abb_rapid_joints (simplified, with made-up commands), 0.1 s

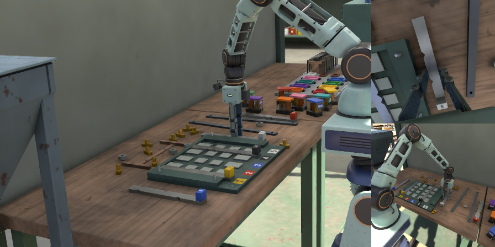R joints -5 48 -31 101 35 41 -47, 508 -156 909, 0 -1 -100, 4 -100 1, 29. Torso joints 439. Base. Camera -335 1634 1539, 49 -83 -28, -87 -49 -6
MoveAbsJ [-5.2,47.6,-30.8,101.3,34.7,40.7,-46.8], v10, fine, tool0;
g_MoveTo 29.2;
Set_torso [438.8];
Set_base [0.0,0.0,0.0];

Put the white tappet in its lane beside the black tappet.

MoveAbsJ [-5.7,46.3,-31.3,102.0,34.0,41.3,-46.5], v60, fine, tool0;
g_MoveTo 0.4;
